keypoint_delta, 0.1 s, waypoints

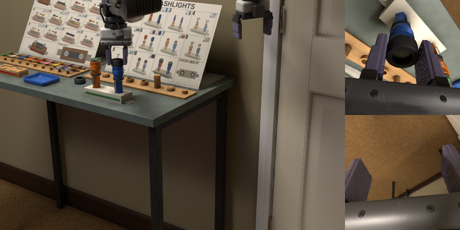R 249 403 1776, 3 100 1, 94 -3 35, 94. L -181 476 1729, 0 100 -9, -100 0 -1, 39. Base. Camera 609, 0 36 93, 100 1 0

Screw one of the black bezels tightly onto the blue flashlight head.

R501500499497498500497501500 L500502504540498490463498490 B500500500
